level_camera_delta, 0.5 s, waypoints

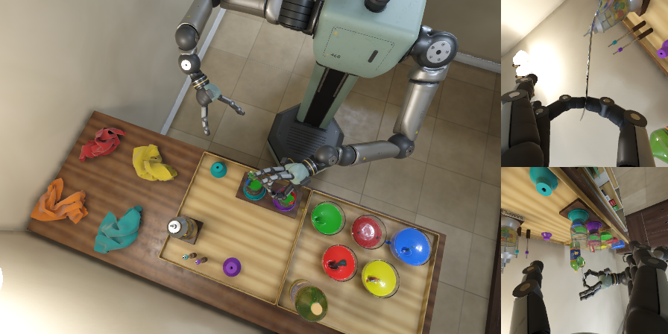R -111 948 442, 46 60 -65, 82 -1 57, 126, tips 0 -76 145, 23 74 147, 0 74 147, -23 74 147. L 52 885 155, -84 2 -54, 34 80 -50, 0, tips 0 8 127, 23 -77 145, 0 -4 129, -23 -78 145. Base. Camera 1232, -1 96 27, 100 1 0

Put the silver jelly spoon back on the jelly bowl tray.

R500500500500500500500t500501501i500499500m500500500r500500500 L540578455589492555500t500481487m500531468 B500500500
